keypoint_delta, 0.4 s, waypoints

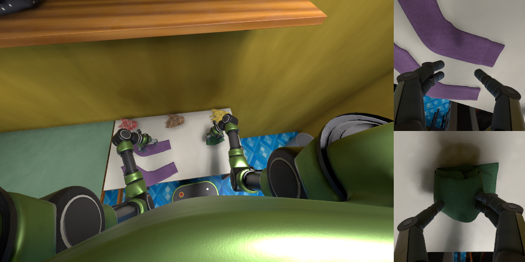R 130 901 396, 0 100 -1, 98 0 21, 57, tips 0 -37 145, 12 37 146, -12 38 146. L -315 833 302, 0 100 0, 89 0 45, 56, tips 0 37 145, 12 -36 146, -12 -36 146. Base. Head -11 63. Camera 945, 0 89 45, 100 0 0

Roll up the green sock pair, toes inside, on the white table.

R498513500496501498508499503t500496500i500503500m500502500 L500500500504500502496500498t500501500i500499500m500500500 B500500500 E495499
